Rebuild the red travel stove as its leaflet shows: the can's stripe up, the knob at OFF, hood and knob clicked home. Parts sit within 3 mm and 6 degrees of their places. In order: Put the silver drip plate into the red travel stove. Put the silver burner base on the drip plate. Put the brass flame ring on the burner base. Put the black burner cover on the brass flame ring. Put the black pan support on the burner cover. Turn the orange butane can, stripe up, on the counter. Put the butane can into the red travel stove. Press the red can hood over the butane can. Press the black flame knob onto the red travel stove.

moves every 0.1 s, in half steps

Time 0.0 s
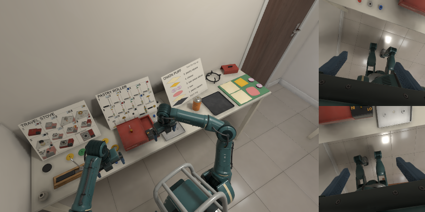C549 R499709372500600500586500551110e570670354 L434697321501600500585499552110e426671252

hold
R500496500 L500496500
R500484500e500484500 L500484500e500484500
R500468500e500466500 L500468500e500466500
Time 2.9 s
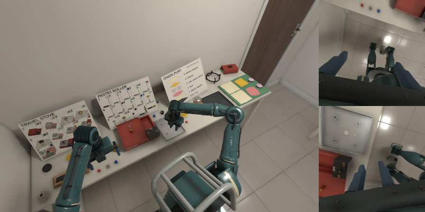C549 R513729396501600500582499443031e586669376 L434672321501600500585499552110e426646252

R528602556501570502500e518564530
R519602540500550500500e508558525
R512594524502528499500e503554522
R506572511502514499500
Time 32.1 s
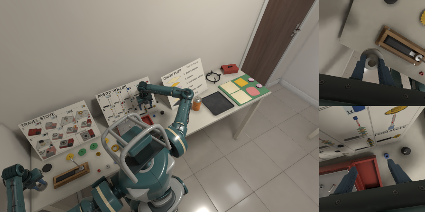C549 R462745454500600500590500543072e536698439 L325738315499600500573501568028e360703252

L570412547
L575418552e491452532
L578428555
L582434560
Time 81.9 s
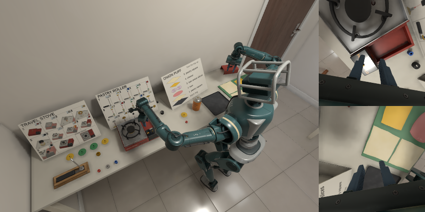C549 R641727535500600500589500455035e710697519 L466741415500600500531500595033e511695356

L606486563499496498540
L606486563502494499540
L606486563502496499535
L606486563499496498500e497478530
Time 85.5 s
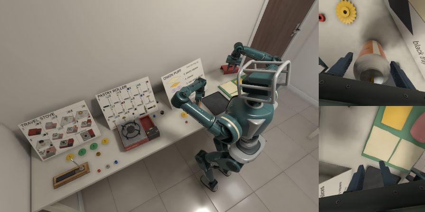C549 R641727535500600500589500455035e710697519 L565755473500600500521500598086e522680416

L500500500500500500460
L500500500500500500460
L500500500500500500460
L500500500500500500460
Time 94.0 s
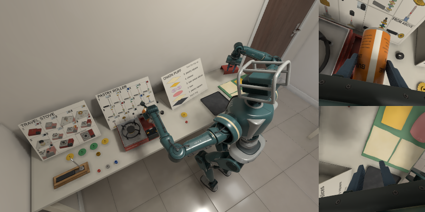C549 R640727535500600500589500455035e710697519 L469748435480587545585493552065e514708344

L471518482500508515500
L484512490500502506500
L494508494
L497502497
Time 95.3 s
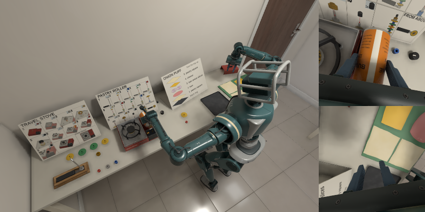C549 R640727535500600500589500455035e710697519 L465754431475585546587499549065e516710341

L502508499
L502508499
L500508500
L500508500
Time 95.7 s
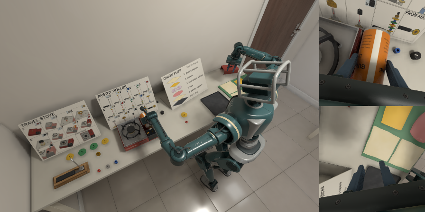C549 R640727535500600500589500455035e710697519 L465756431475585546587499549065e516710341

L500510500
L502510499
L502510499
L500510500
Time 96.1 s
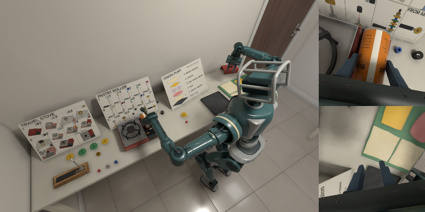C549 R640727535500600500589500455035e710697519 L465758431475585546587499549065e516710341

L500510500
L500510500
L500510500
L500510500
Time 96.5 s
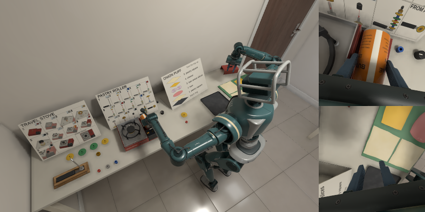C549 R641727535500600500589500455035e710697519 L465760431475585546587499549065e516711341

L500508500
L500508500
L500510500
L500510500
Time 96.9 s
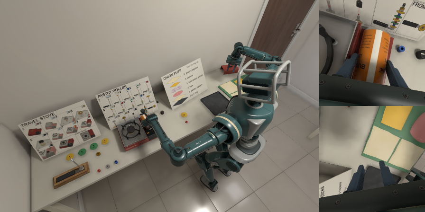C549 R641727535500600500589500455035e710697519 L465762431475585546587499549065e516711341

L500500500
hold
hold
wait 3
L500500500498500501510
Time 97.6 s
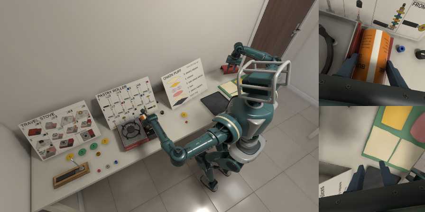C549 R641727535500600500589500455035e710697519 L465762431475585546587499549065e516711341

L500500500498500501504
hold
hold
L500494500
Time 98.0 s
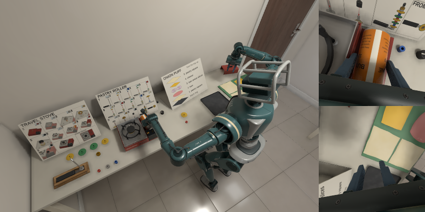C549 R640727535500600500589500455035e710697519 L465762431474585545587500549069e516711341

L500472500
L500450500
L500448500
L500458500
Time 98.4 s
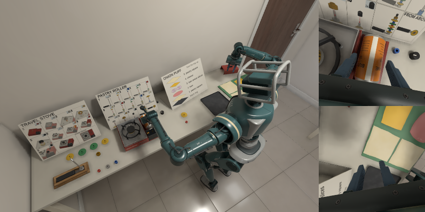C549 R641727535500600500589500455035e710697519 L465752431474585546587500549069e516710341

L500472500
L500484500
hold
hold
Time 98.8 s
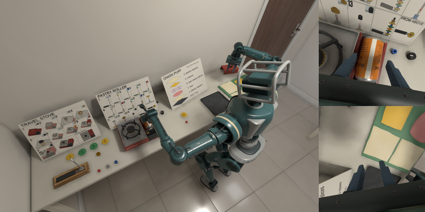C549 R641727535500600500589500455035e710697519 L465749431474585545587500549069e515709342

R501502504 L504498499499500498500
R509510522500504500500 L524490490491504497500
R520520544500510500500 L550480478477508493500
R532530569500528500500 L578470467463514489500
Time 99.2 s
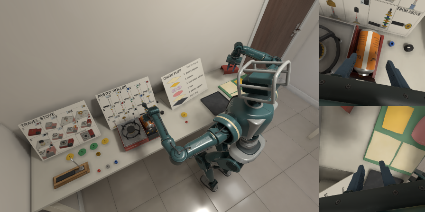C549 R642729540500600500588500452035e711698518 L470747429478589539588501547069e516709342

R541534590500548500500 L596462459455518483500
R544536599500554500500 L594462458454520481500
R545534601500554500500 L578466463459518482500
R545532603500552500500 L556474472468514485500
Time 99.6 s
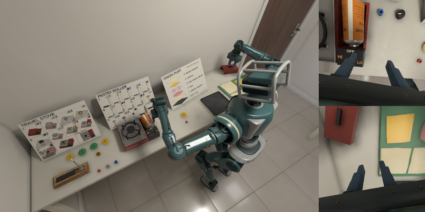C549 R653738563500600499561499421035e711701519 L490739420495599509595502532069e513706346

R546532605502550499500 L538484482477510488500
R546532605502552499500e467492517 L522492491487506492500
R543530602502552499500 L513496494492502496500e499490504
R536526587502544499500
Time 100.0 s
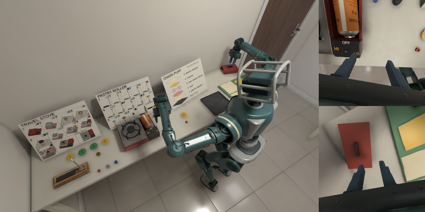C549 R662744586500600499528499404035e704700522 L495737418500600500596500529069e512705349

R529526571502534499500 L502498499
R520522550502520499500
R510518532502508499500
R505514515
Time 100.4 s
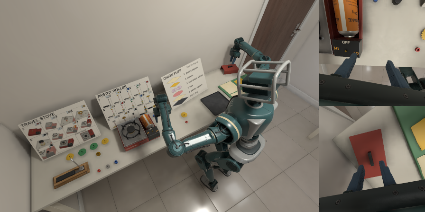C549 R666749595500600500515500401035e695700526 L495737418500600500596500529069e512704349

R502510506
hold
hold
hold
R498522501
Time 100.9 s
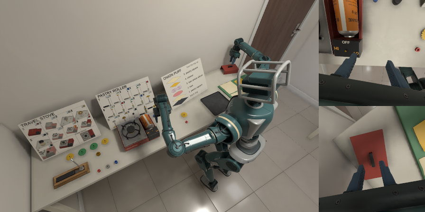C549 R666750595500600500515500401035e695701526 L495737418500600500596500529069e512704349

R497544499
R497548499
R500538500
R500526500
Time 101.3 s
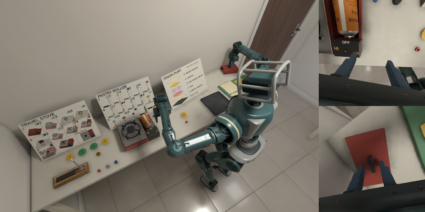C549 R666759595500600500515500401035e696704526 L495737418500600500596500529069e512704349

R500516500
hold
hold
R500500500500500500465
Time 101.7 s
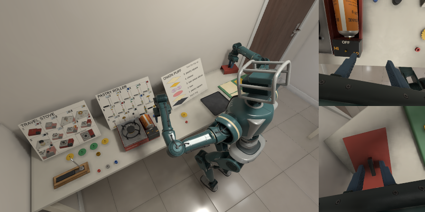C549 R666761595500600500515500401035e696705526 L495737418500600500596500529069e512704349

hold
hold
hold
hold
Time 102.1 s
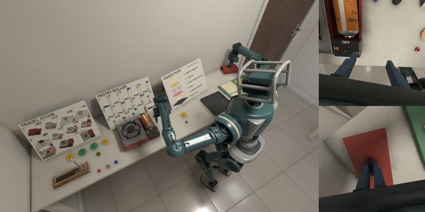C549 R666761595500600500515500401010e696705526 L495737418500600500596500529069e512704349

hold
hold
hold
R499472498
R497442490
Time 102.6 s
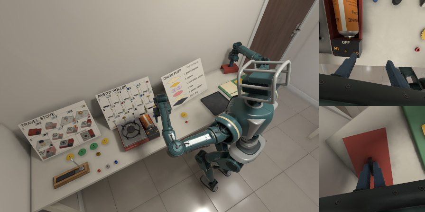C549 R665757595500600500515500401009e696704526 L495737418500600500596500529069e512704349

R486420469
R476416443
R466426419
R458446402
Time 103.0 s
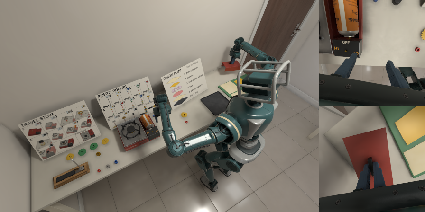C549 R660741581500600501515501401009e704700523 L495737418500600500596500529069e512704349

R452464394
R448476390
R446484389
R443490388e512496492
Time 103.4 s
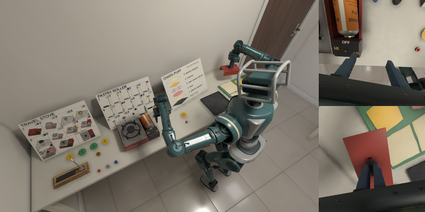C549 R649736557500600501515501401009e711701519 L495737418500600500596500529069e512704349

R442494388500500500500e503492497
R440498389e492488502
R436502392
R433504393
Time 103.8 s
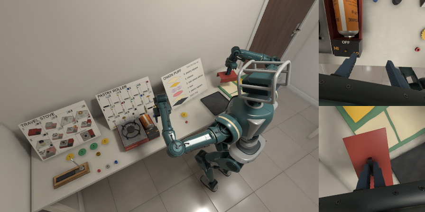C549 R636736534500600501515501401009e710698519 L495737418500600500596500529069e512704349

R431506394
R431506396
R435508407e442472521
R442508424e440472517
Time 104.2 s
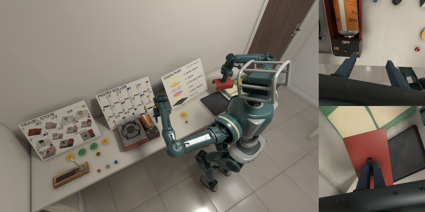C549 R623737513500600501515501401009e699693524 L495737418500600500596500529069e512704349

R455506445e449478512
R468504464
R481502479
R490500488
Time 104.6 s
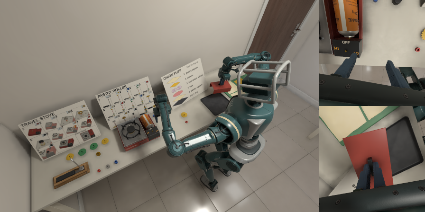C549 R618738506500600500515500401009e690690525 L495737418500600500596500529069e512704349

R494500495
hold
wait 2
B500501500
B501503501
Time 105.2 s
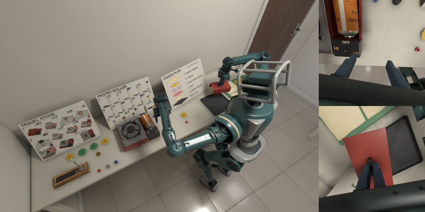C549 R617738506500600500515500401009e689690525 L495737418500600500596500529069e512704349

B502507502
B503511504
B503515505
B504518506
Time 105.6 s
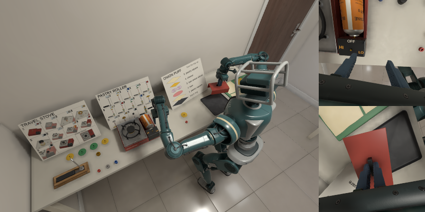C549 R612738504500600500516500401009e684690524 L491737415500600500595500530069e509704346

B505521507
B506524508
B507527509
B507529510
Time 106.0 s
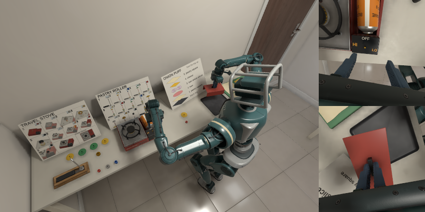C549 R600738498500600500518500402009e672690520 L481737406500600500595500532069e501704338

B507532511
B508534511
R499498498 B509536512
B509537512
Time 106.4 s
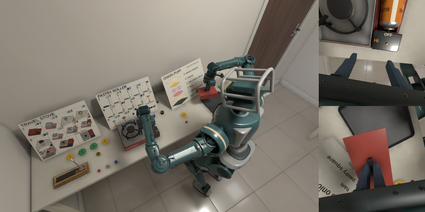C549 R584738490500600500522500402009e655690515 L468737394500600500594500535069e490704326

B509538513
B509538513
B509539513
B509539513
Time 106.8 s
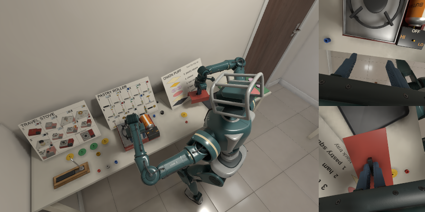C549 R568738481500600500525500403009e635690508 L455737382500600500592500539069e478704313

B509539513
B509538513
B509537512
B508535512
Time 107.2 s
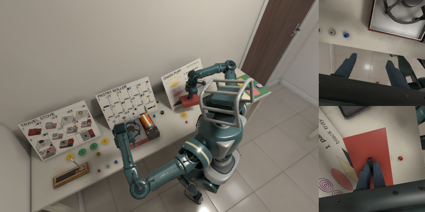C549 R547738469500600500529500404009e616690500 L439737365500600500590500543069e467704299

B508534511
B507532511
B507530510
B507527509
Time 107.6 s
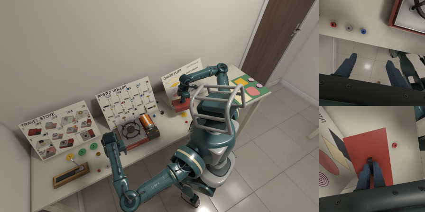C549 R533738460500600500532500405009e601690492 L428737352500600500589500546069e458704287

B506524508
B505521507
B504518506
B503514505
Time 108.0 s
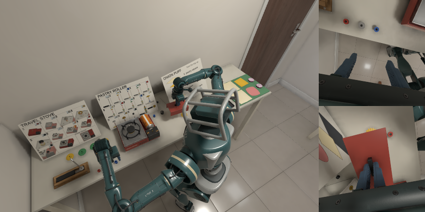C549 R523738453500600500534500406009e590690487 L421737343500600500588500547069e452704279

B503510503
B502507502
hold
hold
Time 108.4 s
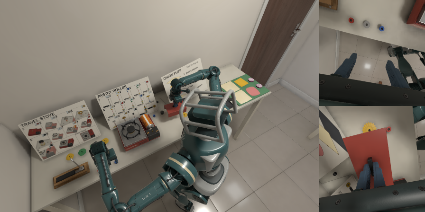C549 R520738451500600500535500406009e587690485 L418737340500600500588500548069e450704276

hold
hold
hold
R479492494500482500500
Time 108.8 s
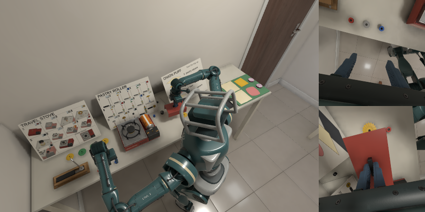C549 R520738451500600500535500406009e587690485 L418737340500600500588500548069e450704276

R458484488500462500500
R437480480500444500500
R421478477500430500500
R409480472500422500500
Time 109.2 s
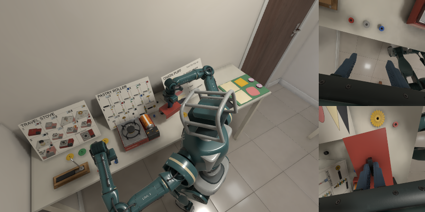C549 R510735448500600500563500422009e573687484 L418737340500600500588500548069e450704276

R402484468500420500500e397488472
R396488464500420500500e396490464
R394494462498420501500
R398500463498420501500
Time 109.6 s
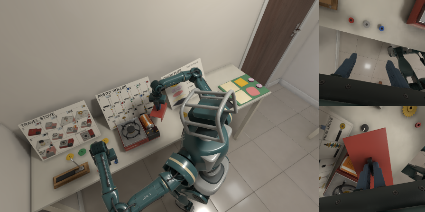C549 R485732439501600499598498478009e550686476 L418737340500600500588500548069e450704276

R408508466498420501500
R424514472499428503500
R441518479501440502500
R460522485501456502500
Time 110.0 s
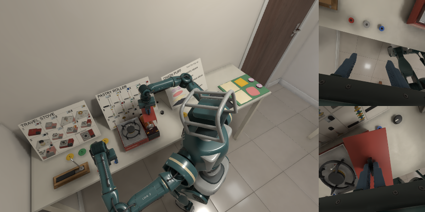C549 R468735433502600499595499531009e534690467 L418737340500600500588500548069e450704276

R474522489501472502500
R486518496500486500500
R494512500
hold
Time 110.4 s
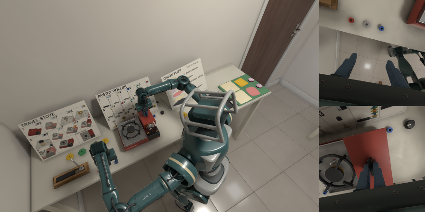C549 R465738431502600500590499544009e531692465 L418737340500600500588500548069e450704276

hold
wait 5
R500500500
R500504500
R500508500
